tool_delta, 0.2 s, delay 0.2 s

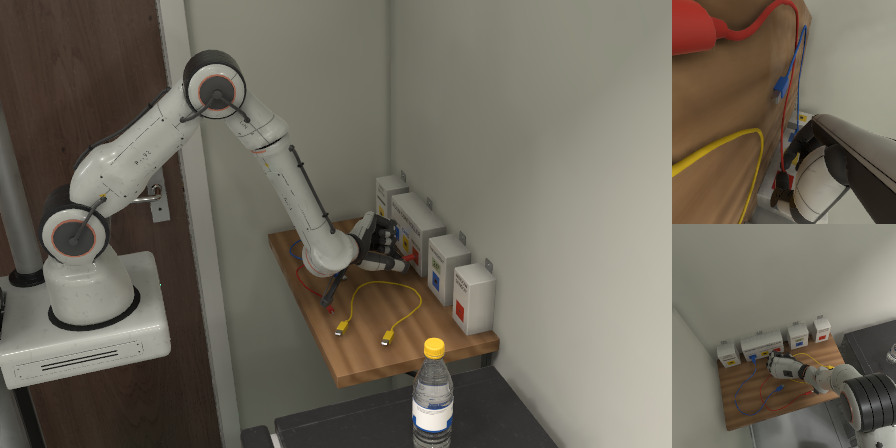R 122 901 1488, 85 46 26, -30 0 95, 0, tips 25 49 155, 27 77 157, 9 62 99, -14 57 88, -30 57 80. Base. Camera 936, -2 47 88, 100 4 0

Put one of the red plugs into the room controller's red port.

R491500512500500500500t505535479i507469476m500500493r500501493l500501495 B500500500
